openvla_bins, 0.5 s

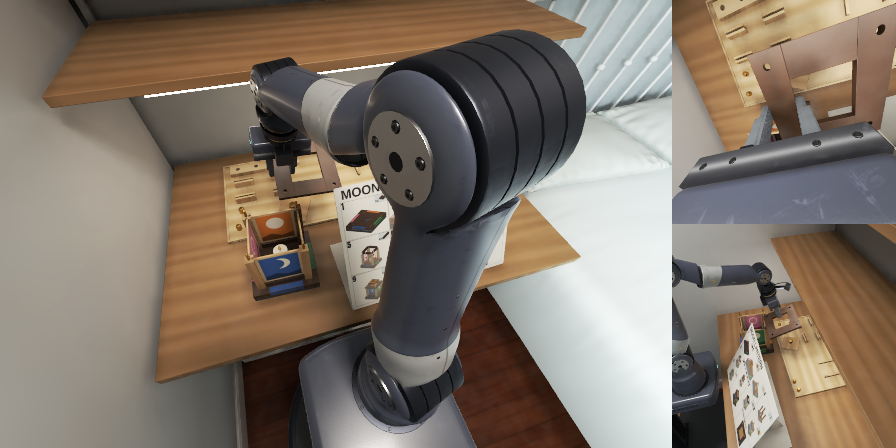R -122 -124 629, -16 38 91, 96 -17 24, 35. Base. Camera 655, 0 -60 -80

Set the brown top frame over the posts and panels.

97 177 78 83 152 116 0 128 128 128
